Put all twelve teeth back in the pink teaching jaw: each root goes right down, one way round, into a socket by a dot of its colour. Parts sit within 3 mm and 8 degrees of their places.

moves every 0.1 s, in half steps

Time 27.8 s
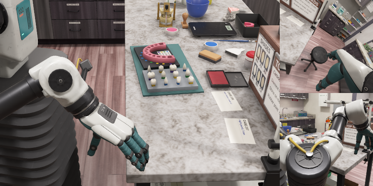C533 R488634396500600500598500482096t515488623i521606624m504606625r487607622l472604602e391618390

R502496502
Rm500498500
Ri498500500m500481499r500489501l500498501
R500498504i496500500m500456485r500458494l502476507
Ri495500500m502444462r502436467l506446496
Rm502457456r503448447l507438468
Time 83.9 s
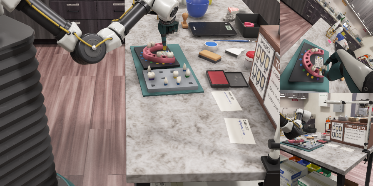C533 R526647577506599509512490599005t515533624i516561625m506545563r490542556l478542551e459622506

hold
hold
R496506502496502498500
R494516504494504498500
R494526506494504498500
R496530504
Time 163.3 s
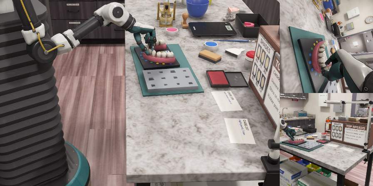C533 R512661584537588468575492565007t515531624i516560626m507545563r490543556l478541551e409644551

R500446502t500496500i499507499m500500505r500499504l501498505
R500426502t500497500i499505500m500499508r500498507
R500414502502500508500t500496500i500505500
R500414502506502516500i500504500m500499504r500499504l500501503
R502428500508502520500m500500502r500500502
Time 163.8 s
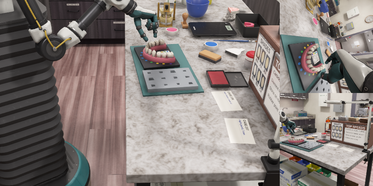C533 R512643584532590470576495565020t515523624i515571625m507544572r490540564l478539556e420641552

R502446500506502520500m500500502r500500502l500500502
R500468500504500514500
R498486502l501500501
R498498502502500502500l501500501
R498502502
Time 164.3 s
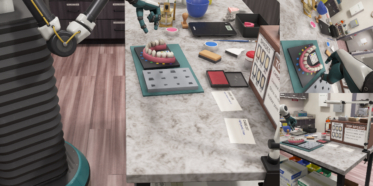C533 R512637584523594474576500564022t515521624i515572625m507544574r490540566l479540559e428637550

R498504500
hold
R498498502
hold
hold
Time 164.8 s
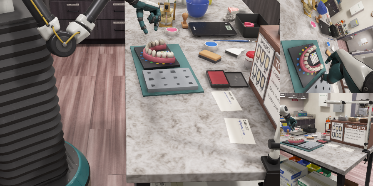C533 R512637584522594474577500564022t515521624i515572625m507544574r490540566l479539559e428637550

hold
hold
hold
hold
hold
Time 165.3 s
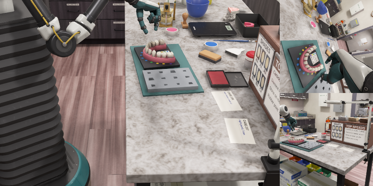C533 R512637584522594474577500564022t515521624i515572625m507544574r490540566l479539559e428637550

hold
hold
hold
hold
hold
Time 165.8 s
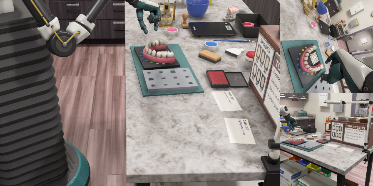C533 R512637584522594474577500564022t515521624i515572625m507544574r490540566l479539559e428637550

done
